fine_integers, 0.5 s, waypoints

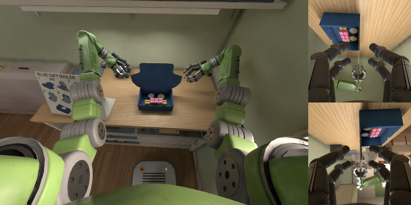R 652 -224 1060, 1 79 -62, -100 3 2, 38, tips 19 -27 147, 18 27 147, -18 27 147, -18 -27 146. L 664 181 1082, -3 -64 -77, 100 -3 -2, 37, tips 18 26 147, 18 -27 147, -18 -27 147, -18 27 147. Base. Head 0 55. Camera 107 -1 1530, 57 0 -82, 0 -100 0
65224,-22424,106032,-16498,17075,8209,3798,1858,-2701,14655,1842,2697,14667,-1842,2714,14661,-1842,-2669,14650,66446,18118,108182,18496,18020,-6880,3747,1800,2649,14652,1842,-2698,14678,-1842,-2691,14658,-1842,2711,14678,0,0,0,-5,9616

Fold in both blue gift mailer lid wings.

65378,-22269,105868,-16487,17101,8213,3799,1858,-2706,14652,1842,2713,14664,-1842,2730,14658,-1842,-2684,14646,66569,18105,107969,18481,18057,-6894,3798,1800,2673,14658,1842,-2734,14686,-1842,-2677,14658,-1842,2689,14649,-11,27,0,-7,9616
